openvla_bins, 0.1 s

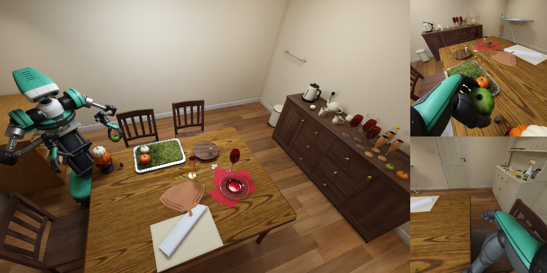R -976 192 1315, 54 64 55, -5 68 -73, 96, tips 15 -23 117, 21 117 118, 4 117 119, -13 118 115, -28 115 95. L -769 10 1595, 5 98 20, -99 8 -15, 68, tips 15 -4 125, 21 -87 125, 4 -88 125, -13 -83 121, -27 -83 110. Base. Camera 1414, 5 -73 -68

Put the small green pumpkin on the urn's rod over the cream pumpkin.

128 128 128 128 128 128 255 128 128 128 128 128 128 128 128 128 128 128 128 128 128 128 127 120 112 128 133 133 141 128 128 128 128 128 128 128 128 128 128 128 128 128 128 128 128 128 128
